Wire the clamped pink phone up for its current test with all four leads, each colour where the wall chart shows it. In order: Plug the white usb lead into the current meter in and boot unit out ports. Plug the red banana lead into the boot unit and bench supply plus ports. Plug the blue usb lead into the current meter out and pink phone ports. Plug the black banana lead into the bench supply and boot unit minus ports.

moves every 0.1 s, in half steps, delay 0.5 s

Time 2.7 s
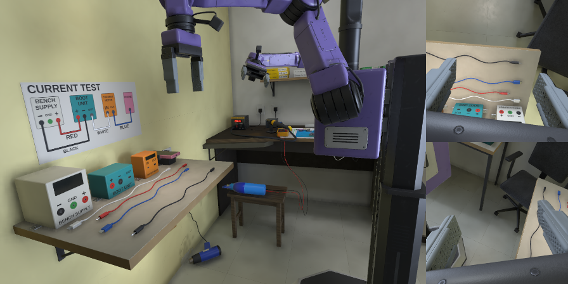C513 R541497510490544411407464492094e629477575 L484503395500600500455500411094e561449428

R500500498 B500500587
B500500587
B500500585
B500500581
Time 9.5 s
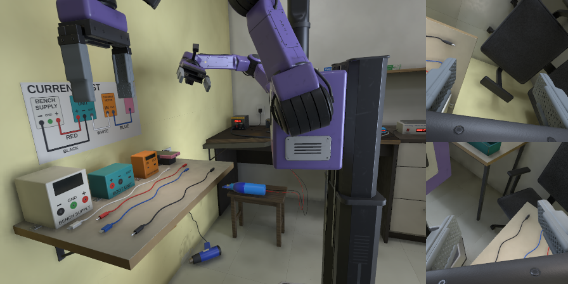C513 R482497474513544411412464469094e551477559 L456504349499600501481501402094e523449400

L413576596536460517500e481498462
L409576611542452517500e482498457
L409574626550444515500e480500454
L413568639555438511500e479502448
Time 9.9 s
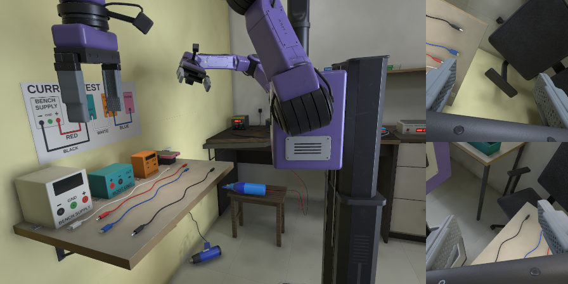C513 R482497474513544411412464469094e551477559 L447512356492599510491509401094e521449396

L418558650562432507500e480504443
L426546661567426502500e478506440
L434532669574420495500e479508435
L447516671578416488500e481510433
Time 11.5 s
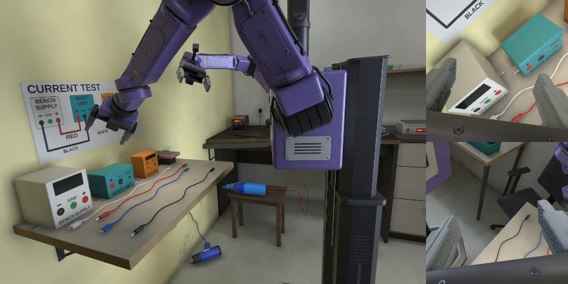C513 R482497474513544411412464469094e551477559 L413530432433559545574548548094e507456362

L503494424520418498500e472538475
L510492420521418502500e474536476
L516490418522420504500e477536478
L523490421524420505500e477534479
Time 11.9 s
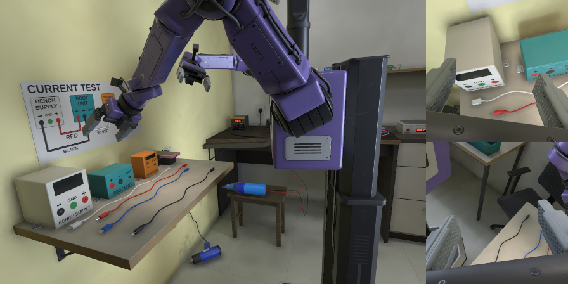C513 R482497474513544411412464469094e551477559 L412531426423560520547533582094e502462356

L530490423524422505500e480534481
L535490427524426505500e482532482
L539492433523428506500e485530484
L542494438523432506500e487528485
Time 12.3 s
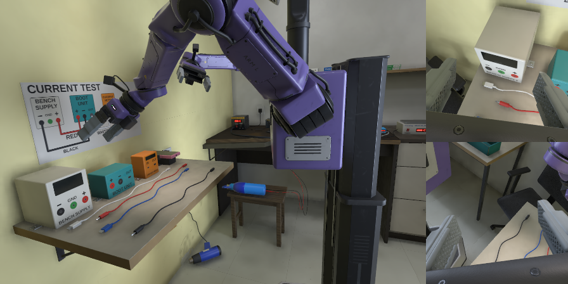C513 R482497474513544411412464469094e551477559 L413530414420560491506522597094e497468351

L542496444523436508500e490526486
L542498450521442507500e492522486
L540500457519448507500e492520488
L538500464516454506500e493518491
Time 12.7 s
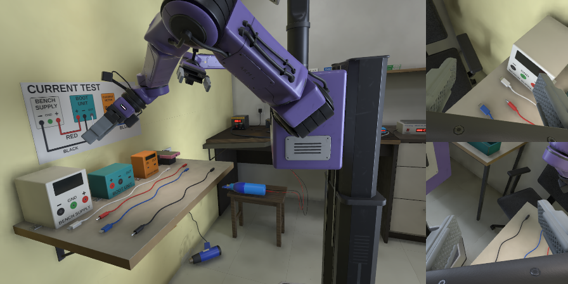C513 R482497474513544411412464469094e551477559 L418528402427560468465507593094e495473347

L533502472514460504500e494516493
L529502479511468503500e496512495
L524502483509474502500e497508497
L518502489507480502500e499506496
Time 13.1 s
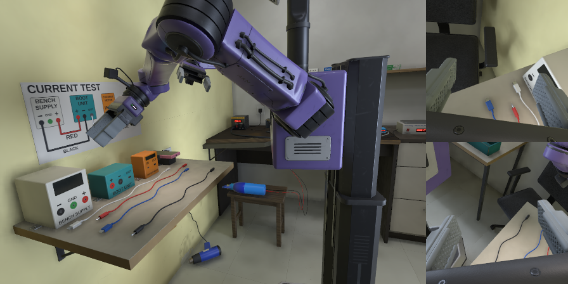C513 R482497474513544411412464469094e551477559 L425527394438563453436494576094e493478345

L512502492
L505500496502494499500
hold
hold
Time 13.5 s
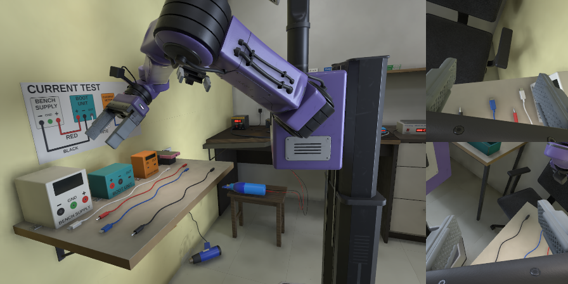C513 R482497474513544411412464469094e551477559 L430528390447565446422488562094e493480343

L500500500500500500500
hold
hold
hold
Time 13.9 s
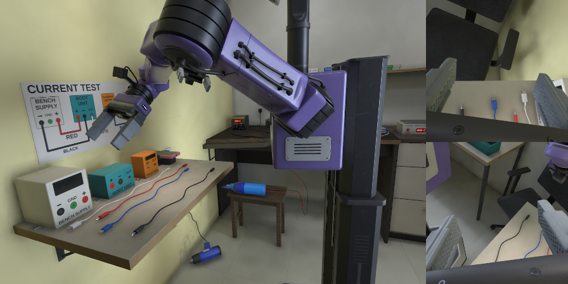C513 R482497474513544411412464469094e551478559 L431528388450566444419486557094e493480343

R496496495498502499500
R492490488494506495500
R486480479490512493500
R479472471484518488500
R471464463481522485500
R460458455476528480500
R451450452472534475500
R440446451469540471500
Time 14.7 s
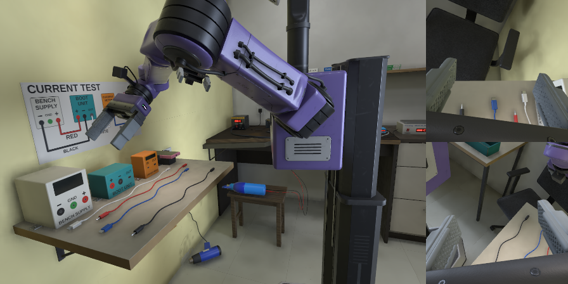C513 R482496473512543410411464471094e550477559 L431528389450566444419486557094e493480343

R430444451465544466500e487482485
R420446454464550460500
R409452459462556455500
R401460468460560449500
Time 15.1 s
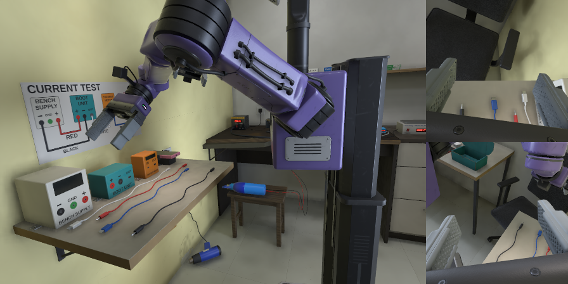C513 R477490467504532405406470486094e549476557 L431528388450566444419486557094e493480343

R394474478461564445500
R389492490462568440500
R388516501467572435500
R389542513469576430500
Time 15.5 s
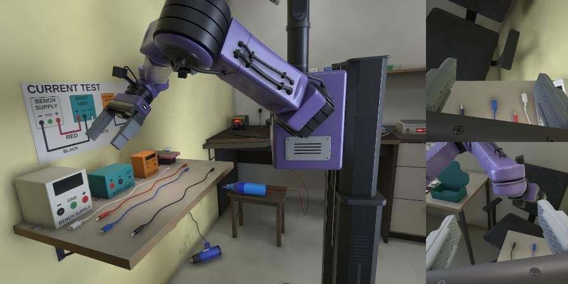C513 R466482459486515402401489513094e546473554 L431528389450566444419486557094e492480343

R397568525475580426500
R409594539478584425500
R429616550484586423500e474482462
R451634562491588424500e474484462
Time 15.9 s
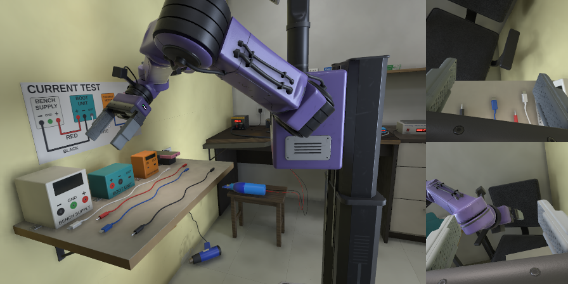C513 R449477456456505411414524544094e543471551 L431528388450566444419486557094e492480343

R478646569494588423500e475482457
R507650575499588423500e475482455
R535650577503588424500e475482455
R564644577508588425500e474482453
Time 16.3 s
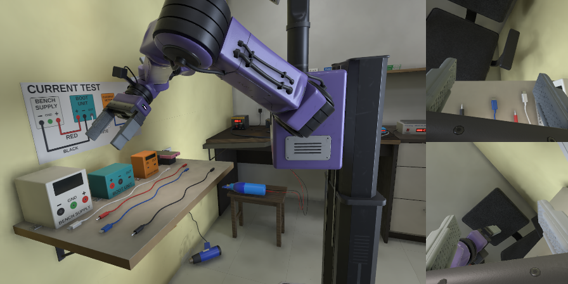C513 R432488459426518435456560567094e539468545 L431528388450566444419486557094e492480343

R587636577511588428500e474484453
R603620576516586433500e474486451
R609602577522584440500e472492452
R607580575529580448500e470496453
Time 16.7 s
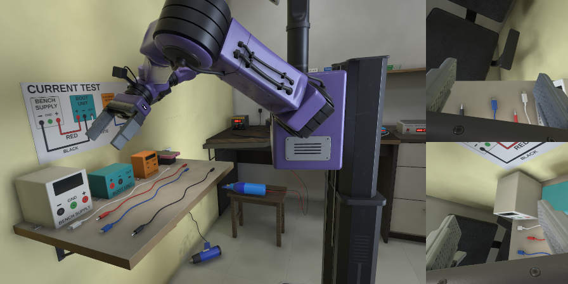C513 R428511470418550472518568571094e535465539 L431528388450566444419486557094e493480343

R594560573533574457500e466502454
R581542570536570467500e464506454
R564526565537564477500e463510457
R556514557537558485500e466512460
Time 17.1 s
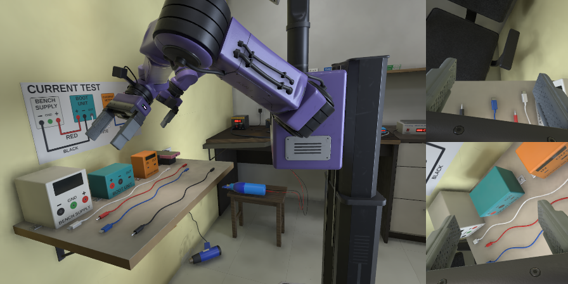C513 R441532482439579511571547552094e531463532 L431528388450566444419486557094e492480343

R549506546537552490500e467514464
R543502535533546493500e471514465
R539500526530540496500e475512470
R535500519524534497500e478510473
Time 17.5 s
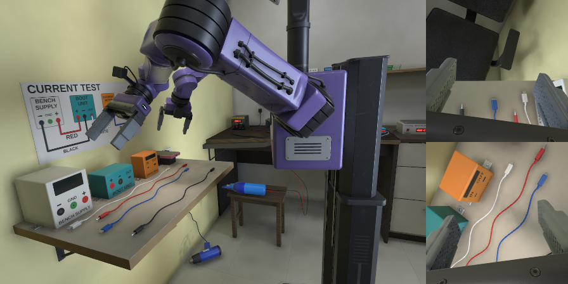C513 R456542494470585544595521523094e526464525 L431528388450566444419486557094e492480343

R529498513520528498500e483508478
R524498510515522500500e487508483
R516498506510516499500e490506488
R509500504506510500500
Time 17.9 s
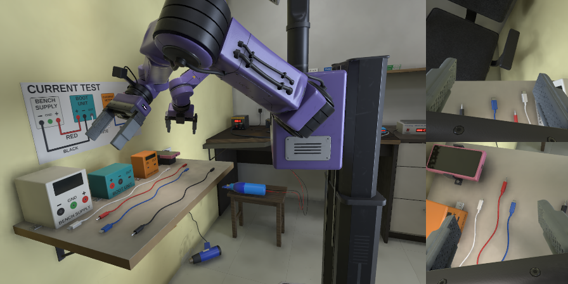C513 R464543501490575565599514499094e521466520 L431528388450566444419486557094e493480343

R504500501
hold
hold
R491514505500500500460 L490518507500500500460
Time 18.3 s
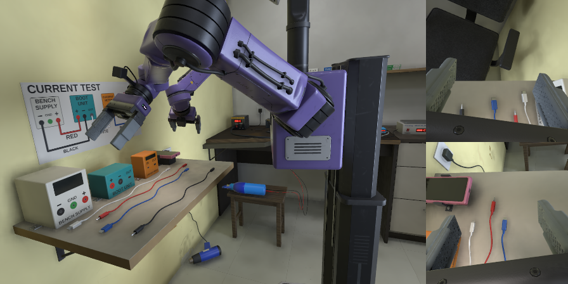C513 R468543503502568573598514485094e519467517 L431528388450566444419486557094e492480343

R479530508500500500460 L475540514500500500460
R467548514500500500460 L457566523500500500460
R455560517500500500478 L443584527500500500482
R447572519 L434596531
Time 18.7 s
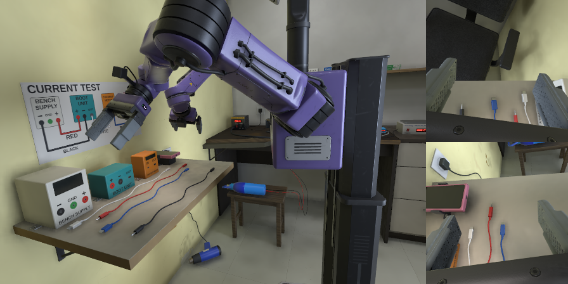C513 R469543504504566575597514482094e518467517 L431528388450566444419486557094e492480343

R443578520 L433604534
R442584521500498500500 L431608536
R440584523 L429610537
R440582523 L428610537
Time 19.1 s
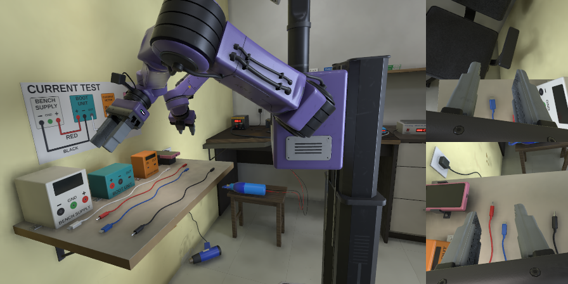C513 R466548505504566575597514482031e514472516 L427534391450566444419486557036e488484347

R444576522 L429608537
R448568521 L433600534
R454560520 L440590530
R457550518 L447578526
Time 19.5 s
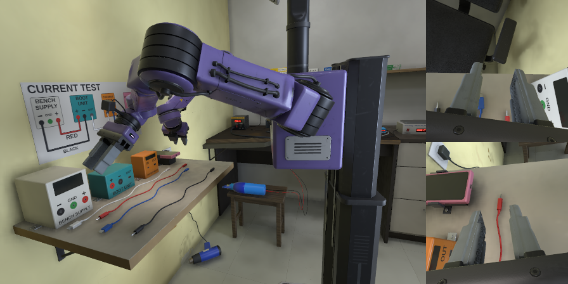C513 R457560508505566575597514482031e507482515 L416551396450566444419487556036e479494356

R463542515 L454566522
R470534513 L461554517
R477528509 L468542513
R485518506 L480526510
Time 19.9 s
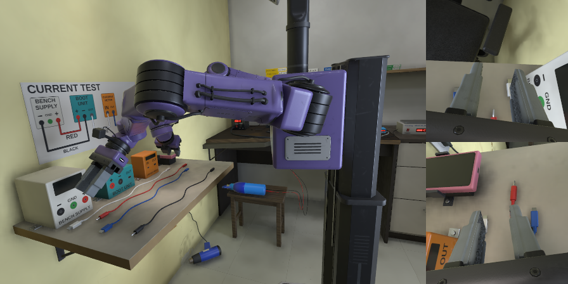C513 R448572512505566575597513482031e502493513 L405568401450566444418487556036e474505366

hold
hold
hold
hold
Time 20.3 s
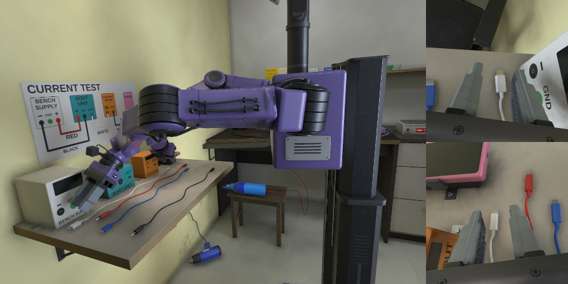C513 R442579514504566575597514482031e500499511 L397578405450566444419487557036e472513374

R501500502500500500489 L498500499500500500489
R497502505 L496504499
R496504509 L491506498
R495506512 L491508498
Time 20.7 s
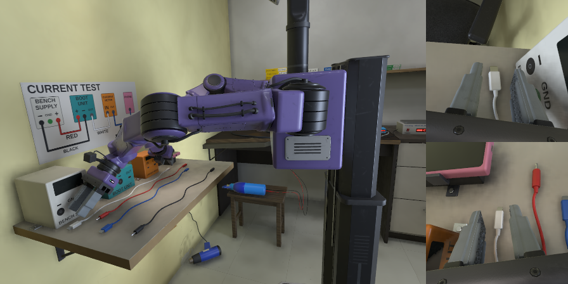C513 R441581515504566575597514483031e500501511 L395581406450566444419486557036e472515375

R495508512 L489510499
R497508511 L492512500
R496508509 L494512500
R498510507 L496512499500498500500
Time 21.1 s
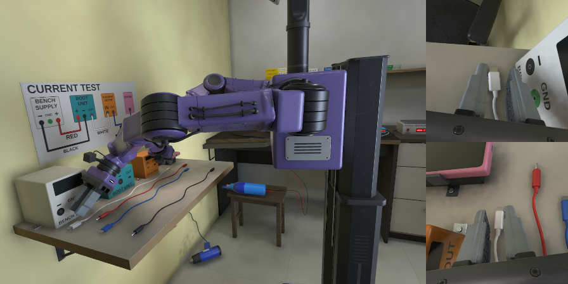C513 R440581515504566575598514483020e500501511 L395581406450566444419486557025e472515375

R497512505 L498512501
R499514502 L498514501
R499512502 L500514500
R501512502 L500514500
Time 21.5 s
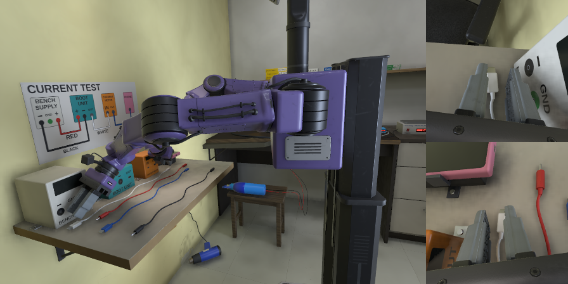C513 R440582517504566575598514483020e500502512 L393583405450566444419486557025e472517376

R500512500 L500514500
R500514500 L500514500
R500514500 L500514500
R500514500 L500512500
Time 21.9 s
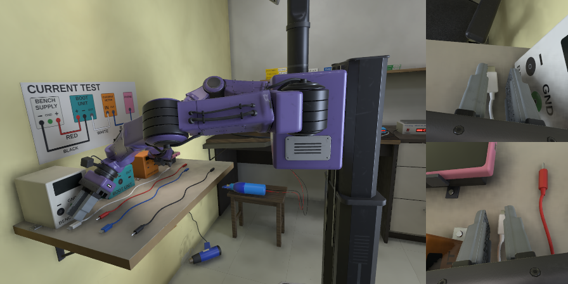C513 R439584518504566575597514482020e499504511 L393585405450566444418486556025e472518378

R502512499 L500514500
R500512500 L500514500
R500498500 L500500500
hold
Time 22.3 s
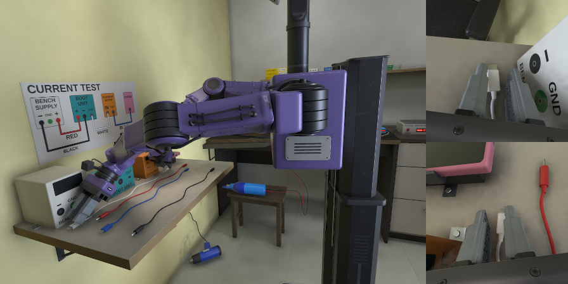C513 R439586518504566575597514483020e499505511 L393587405450566444418486556025e472520378

hold
hold
hold
hold
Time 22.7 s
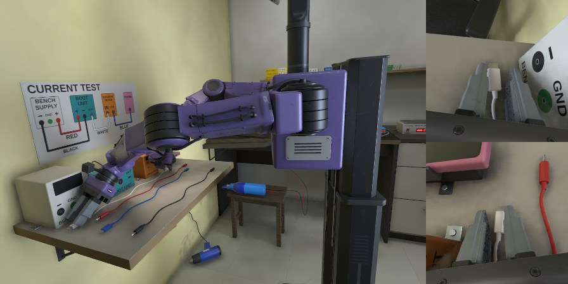C513 R440588518504566575597514483021e499506511 L393588405450566444418486556024e472520379

R502502499 L502498499
R504502499 L504496499
R506502498499500496500 L504498501499500496500
R508502498497500490500 L504498501496500493500
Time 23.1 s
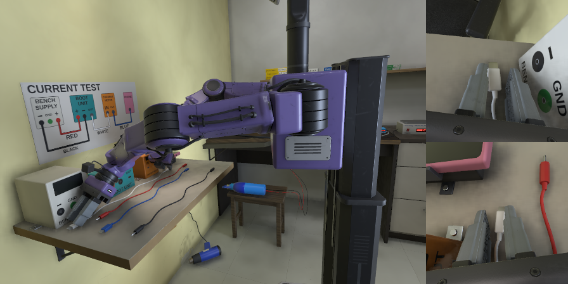C513 R439587518504566575597514483020e499506511 L393588405450566444418486556025e472520378

R510502497496500487500 L502502499492500488500
R512504497497500482500 L504502499490500486500
R512504499497500482500 L505504496490500486500
R512504499498500484500 L507502496492500488500
L505502496495500491500
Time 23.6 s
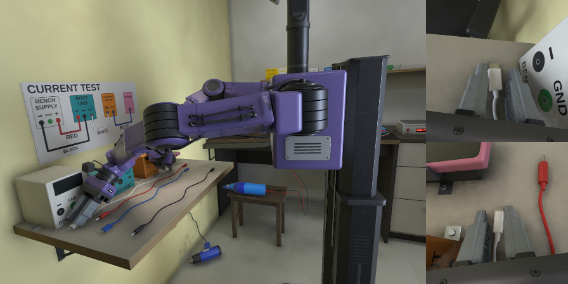C513 R440588518505567574598512483020e499506511 L393588405451566443418488556025e472520379

R506500498 L503500497
hold
hold
hold
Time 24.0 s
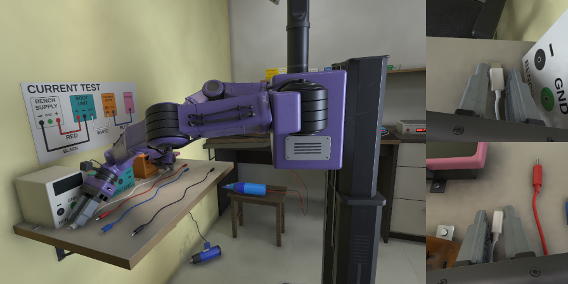C513 R442588517511567573598503482020e499507510 L394588405456567440418497557025e472520382

R500500500500500500479 L500500500500500500475
hold
hold
hold
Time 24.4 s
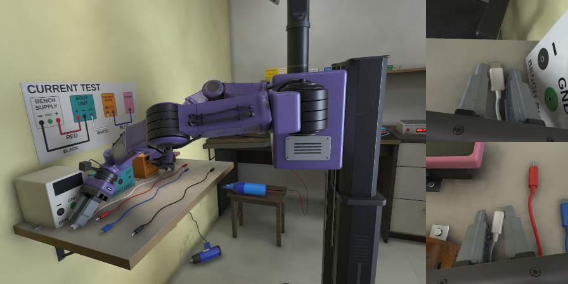C513 R442588517513567573598501482021e499507510 L394588405458567439418499557025e472520382

hold
hold
R518482491500494500500 L520482498500508500500
R536464479500486500500 L544464496500514500500
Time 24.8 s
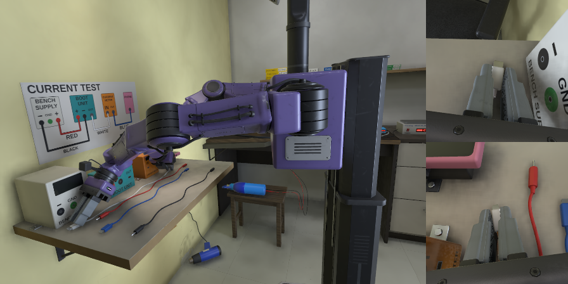C513 R442588517513567573598501482011e499507510 L394588405458567439418499557015e472520382

R554438464500474500500 L573438500500526500500
R561424453499464498500 L590424509500536500500
R544426450499452498500 L587424542499548498500
R518438453499442498500 L572434571498558499500
R494450458501436498500 L557444598498566499500
R482458459502432499500 L549450611498570499500
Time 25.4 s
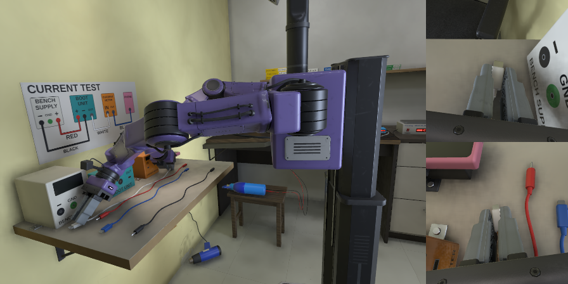C513 R445586516509567573599501487011e500500513 L398586405454567441421499561015e472514375

R476464459500432500500 L546458618499570498500
R473472458500432500500 L543468621500570500500
R465482458500432500500 L538484626500572500500
R457496460500432500500 L531498630500572500500
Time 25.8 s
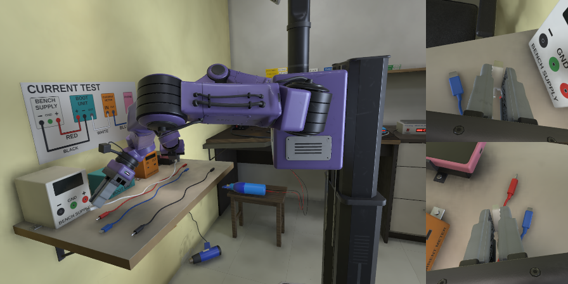C513 R451574508490567573599500514011e505487516 L411574411441567455439499579015e474504365

R452506464500432500500 L526512634500572500500
R449514467498434501500 L522520633502568499500
R452518470498438501500 L518524626502564499500
R455522475498446501500 L514526613502556499500
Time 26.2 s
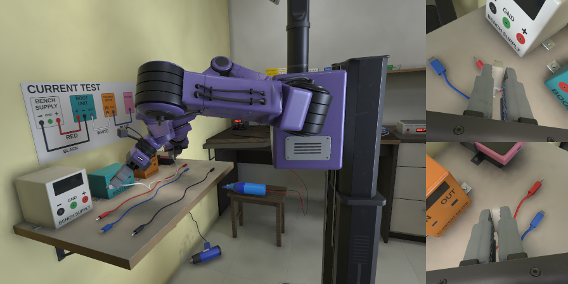C513 R448569501464567565587500549011e509481520 L418568430429567480474500596015e475501364

R456530486500458500500 L498534588500546500500
R455540496500468500500e492528515 L485540565500534500500
R460542505500480500500 L476542540500522500500
R469536509500488500500 L476538524502512499500
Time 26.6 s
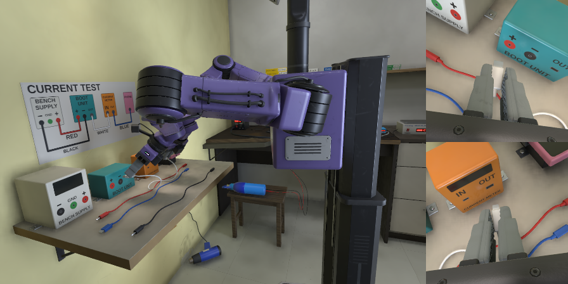C513 R440569495443567547563499578011e510482525 L422569451427567508512501599015e474505369

R481524507 L482524511502506499500
L490514503
hold
hold
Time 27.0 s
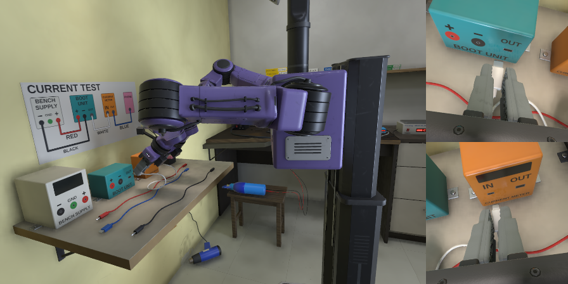C513 R433574493433567532543499590011e509486528 L422574465431568526536501593015e472510373

hold
L500500500
R498500501 L497498503500498500500
R493498504498500501500 L491498505500496500500
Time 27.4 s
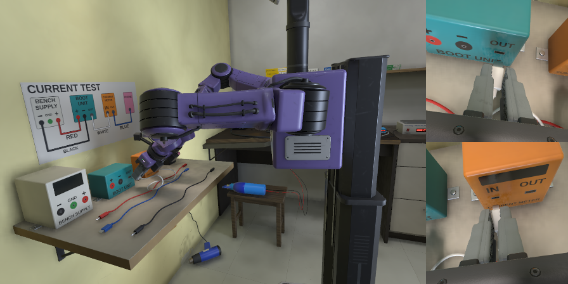C513 R430578494432567530540500592011e509489528 L420578467432568529540500592015e472513374

R489498505 L488496508
R488498508 L485498506501496502500
R487500506 L485500506
R487500506 L485500506
R486500508 L485500506
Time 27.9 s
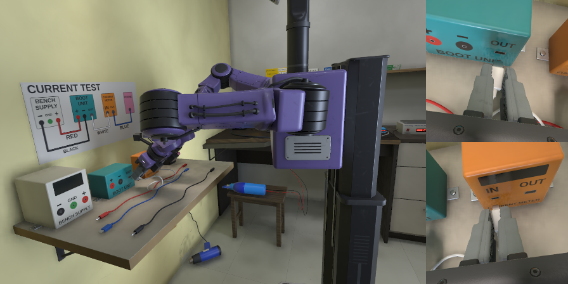C513 R430578494432567530540499592011e509489528 L419578467432568529540500592015e472513374

R482500511 L481500507
R477502515 L476502509
R472502518 L470502511
R471502517 L470502511
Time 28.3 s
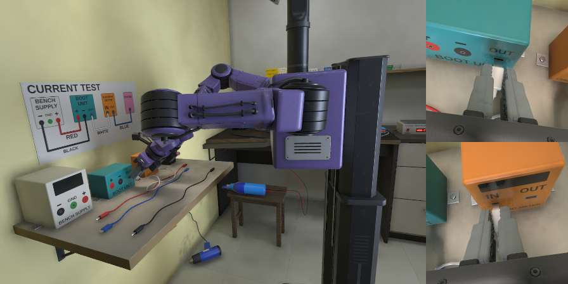C513 R428578495432567529540500592011e508490529 L417578468431567528538500593015e472513376

R473502516 L471502508
hold
hold
R484502511 L485502504
